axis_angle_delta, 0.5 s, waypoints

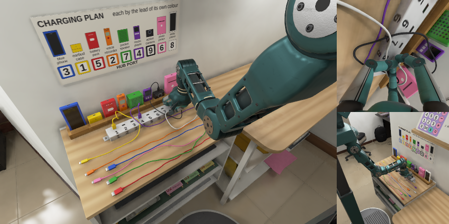R 553 -99 45, 61 3 -79, 79 1 61, 6, tips 0 4 142, 13 7 152, -13 7 152. Base. Camera 10 283 592, 61 -42 -67, -55 -83 1

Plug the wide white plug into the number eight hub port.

position: 0.0 0.1 -0.1; rotation: 0.71 0.69 -0.11 1.0; gripper: 2.0; thumb: 0.0 0.5 -0.4; index: -3.3 -1.9 -2.6; middle: 3.2 -1.9 -2.6
base: 0.0 0.0 -0.1
